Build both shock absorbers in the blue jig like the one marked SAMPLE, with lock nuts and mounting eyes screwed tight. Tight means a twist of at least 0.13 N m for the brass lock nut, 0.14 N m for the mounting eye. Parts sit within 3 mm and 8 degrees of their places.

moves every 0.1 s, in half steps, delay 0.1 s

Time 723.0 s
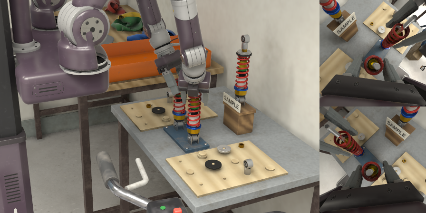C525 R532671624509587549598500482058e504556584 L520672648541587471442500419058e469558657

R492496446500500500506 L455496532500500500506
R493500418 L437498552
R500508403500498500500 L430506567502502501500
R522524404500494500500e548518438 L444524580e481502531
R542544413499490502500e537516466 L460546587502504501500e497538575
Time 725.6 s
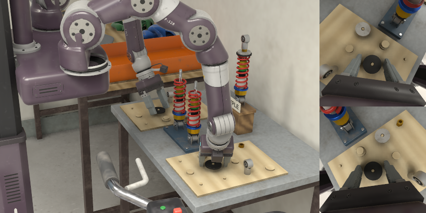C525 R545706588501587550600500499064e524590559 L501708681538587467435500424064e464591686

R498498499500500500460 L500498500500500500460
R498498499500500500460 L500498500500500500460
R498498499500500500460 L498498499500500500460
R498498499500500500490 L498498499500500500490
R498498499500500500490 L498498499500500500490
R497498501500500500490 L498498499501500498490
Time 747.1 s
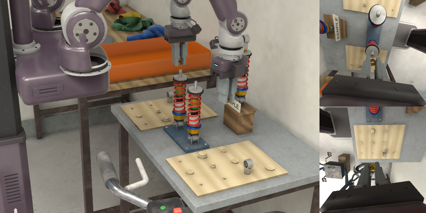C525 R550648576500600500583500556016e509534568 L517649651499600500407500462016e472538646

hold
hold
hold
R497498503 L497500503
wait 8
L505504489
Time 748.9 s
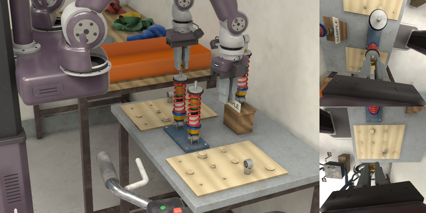C525 R550648576500600500583500556016e510535568 L519652648500600501408500462016e474540644

L497508501
L498508499
L500512500
L498518499
L498520499
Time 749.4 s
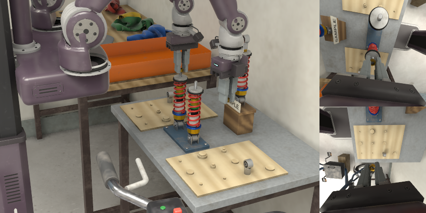C525 R550648577500600500583500556016e510535568 L519655648500600501408500462016e476543644

L498518499
hold
L498502499
hold
hold
R498498499500454500500 L496500498498548499500
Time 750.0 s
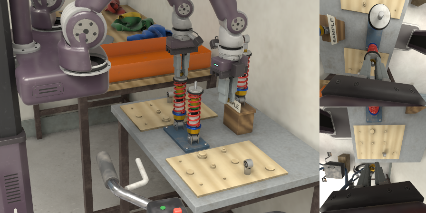C525 R550648577500600500583500556016e510535568 L519658648500600501408500462016e477544644

R498498499501406498500 L495500498498594499500
R498498499501388498500 L495500498500612500500
R497498501500386500500 L494500499500614500500
R498498499500386500500 L494500499500614500500
R498498499500386500500 L493500501500614500500
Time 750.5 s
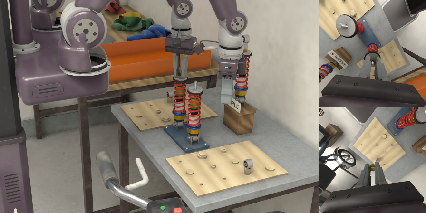C525 R550648577500600500501500600016e509535568 L518658649500600500416500554016e476544645

R498498499500386500500 L493500501500616500500
R498498499500386500500 L493500501500616500500
R496498500500386500500 L492500503500614500500
R496498500500386500500 L494500504500612500500
R498498499501386498500 L494500504500612500500
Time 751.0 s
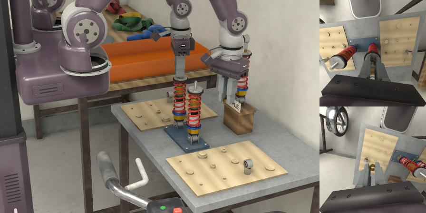C525 R550648577500600500413500550016e509535568 L518658649500600500506500600016e476544645

R498496499501384498500 L496500505502616501500
R497496501500384500500 L496500505503616499500
R497498501500386500500e509498504 L496500505501614498500e498502499
R497498501501386498500 L498500505502612501500
R496498500501386498500 L498500505502614501500
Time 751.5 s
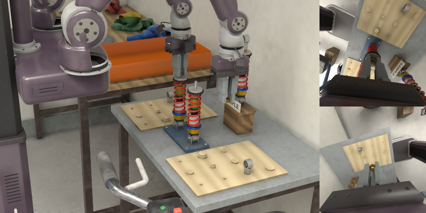C525 R550648576500600500415500448016e510534568 L518658650500600499590500544016e476544646

R497498501500386500500 L498500504502614501500
R497498501500392500500 L500500504502614501500
R497498501500416500500 L501500503501614498500
R497498501501444498500 L501500503501614498500
R497498501501472498500 L499500502503612499500
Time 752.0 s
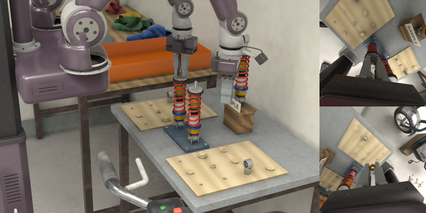C525 R550648576500600500482500402016e510534568 L519658650500600499582500443016e476545646

R497498501 L500500500503610499500
L500500500501586498500
L499500502500556500514
L499500502500528500511
L499500502
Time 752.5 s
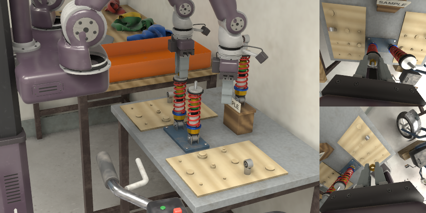C525 R550648576500600500486500401016e510534568 L519658650499600500529500404030e477545646

hold
hold
R497496501500498500500
hold
hold
R498500499
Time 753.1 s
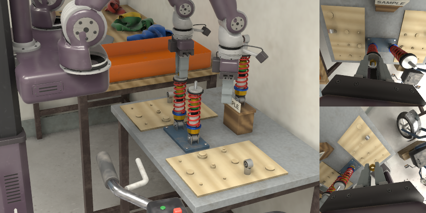C525 R550648577500600500487500401016e510534568 L519658650500600500529500404027e477545646

L497498501500492500500
L497498501500454500500
L498498499500410500500
L496498498500388500500
L496500500500388500500
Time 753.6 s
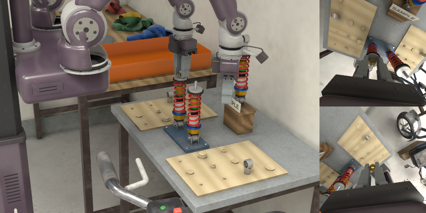C525 R550648576500600500487500401016e510534568 L519658650500600500575500433027e477545645

L496500500500386500500
L497498501500386500500
L498498499500386500500
L496498498500386500500
L496500498500386500500
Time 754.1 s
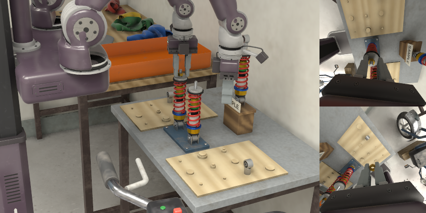C525 R550648576500600500487500401016e510534568 L519658650500600500595500532027e477545645

L497500501500386500500
L497500501498386499500
L496498500498386499500
L496498500500388500500
L496498498500386500500
